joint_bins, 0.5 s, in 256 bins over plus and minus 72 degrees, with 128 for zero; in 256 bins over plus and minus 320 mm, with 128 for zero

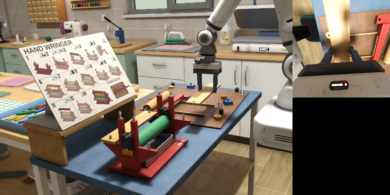R joints -7 11 135 -1 34 -89, 410 39 130, 0 -1 -100, 99 10 0, 55. Torso joints 544. Base. Camera -148 1259 528, 56 -77 -30, -82 -57 -6

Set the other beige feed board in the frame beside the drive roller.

88 121 130 128 133 169 105 128 128 128 128
